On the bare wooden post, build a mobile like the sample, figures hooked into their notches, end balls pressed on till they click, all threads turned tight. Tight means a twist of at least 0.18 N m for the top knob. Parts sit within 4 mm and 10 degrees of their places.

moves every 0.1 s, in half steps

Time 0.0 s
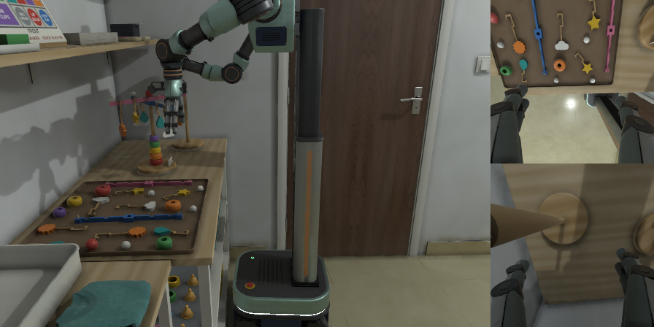C519 R406589725500600500493500400126t500425646i512574647m488574647e484546719 L442570557500600500507500600126t500575645i512426647m488426647e504480519

R502498501 L504496501
hold
L502500505504498501500
R503498503 L498504512509494503500e503506499
L493508521517492506500e504508499
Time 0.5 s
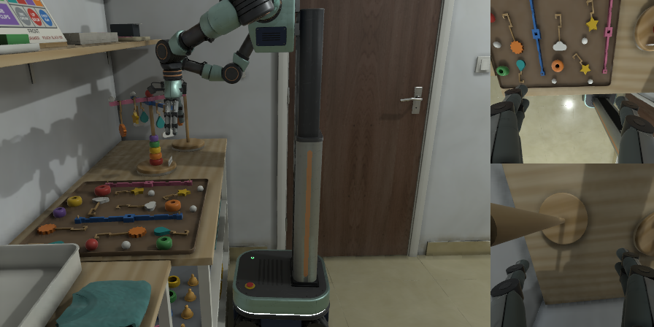C519 R406589725500600500493500400126t500425646i512574647m488574647e484546719 L441571558499600504505496600126t500575645i512426647m488426647e505481519

L486510527522488510500e504514499
L478512533528482512500e511520500
L471510534531478513500e513524500
L463508534535474516500e515526501
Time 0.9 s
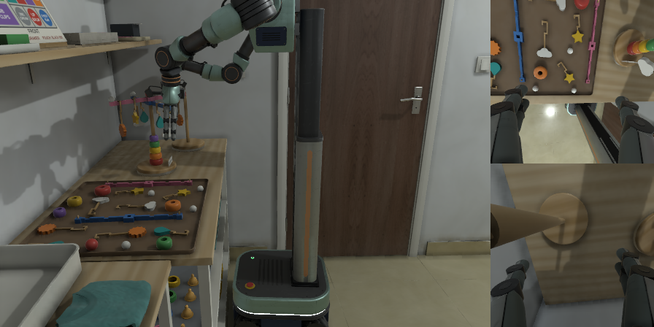C519 R406589725500600500493500400126t500425646i512574647m488574647e484546719 L436574565490597522494477597126t500575645i512426647m488426647e506485519

L455506533539470522500e518530502
L447502524540464525500e520532503
L442498509540458525500e522534504
R504500501 L436494495539452527500e521538505
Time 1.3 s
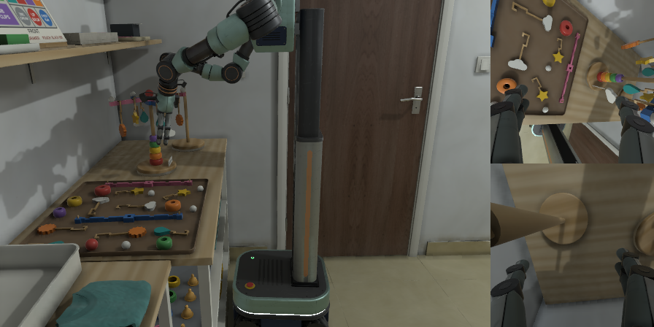C519 R406588725500600500493500400126t500425646i512574647m488574647e484546719 L424575570466584543477449583126t500575645i512426647m488426647e510491519

L434492477537448528500e523538506
L436492459534446529500
L442494437530442530500
L452496420524440528500
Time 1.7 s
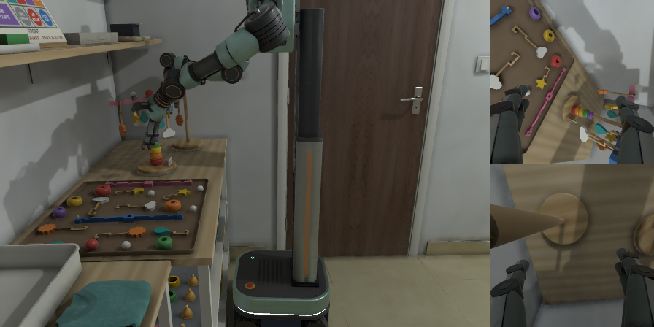C519 R406589725500600500493500400126t500425646i512574647m488574647e484546719 L408573561434562541462424553126t500575645i512426647m488426647e516499521

L465498405521440524500
L481502398517440523500
L494508390512442521500
L508510393509446518500
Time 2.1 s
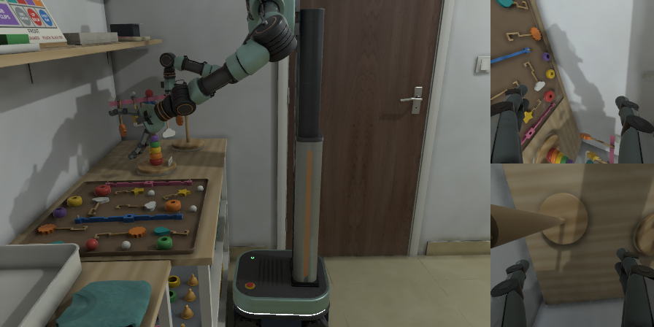C519 R406589725500600500493500400126t500425646i512574647m488574647e484546719 L402574539412545514459412525126t500575645i512426647m488426647e521505523

L519512398506450513500
L527514406503454510500
L530514421501460509500
L529512436500468506500
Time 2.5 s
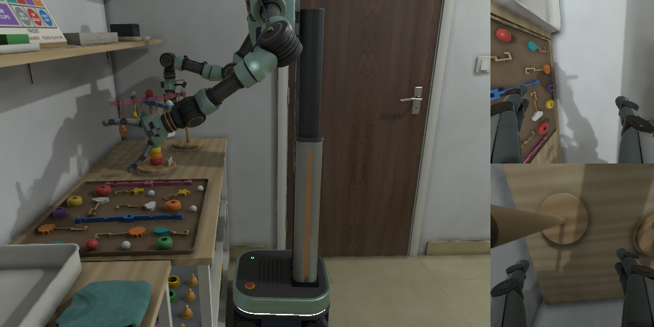C519 R406589725500600500493500400126t500425646i512574647m488574647e484546719 L406578518409538485461408508126t500575645i512426647m488426647e525509525

L524506455501478504500
L516502474499486502500
L508500488500492500500
hold
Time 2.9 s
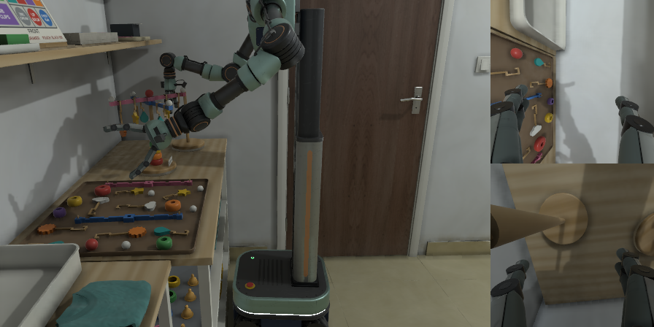C519 R406589725500600500493500400126t500425646i512574647m488574647e484546719 L410579510411537474461408503126t500575645i512426647m488426647e526510525

hold
hold
L503496503
hold
L505494504
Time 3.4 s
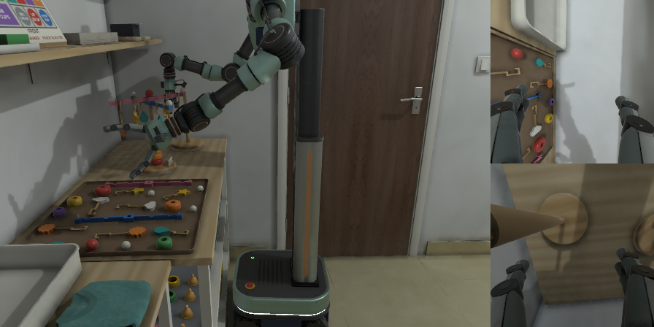C519 R406589725500600500493500400126t500425646i512574647m488574647e484546719 L410579510411537474461408503126t500575645i512426647m488426647e526510525

L504494506
L505494504
hold
hold
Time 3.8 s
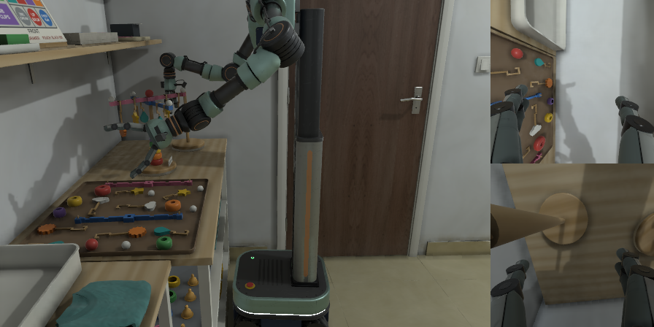C519 R406589725500600500493500400126t500425646i512574647m488574647e484546719 L410579511411537474461408503126t500575645i512426647m488426647e526508525

L503498503502500501500t500499500i500501500m500501500
R503498499 L509504505509492503500t500491500i500509500m500509500
R503496492 L519514507520482503500t500488500i500512500m500512500
R502496484 L532528511537466502500t500489500i500511500m500511500
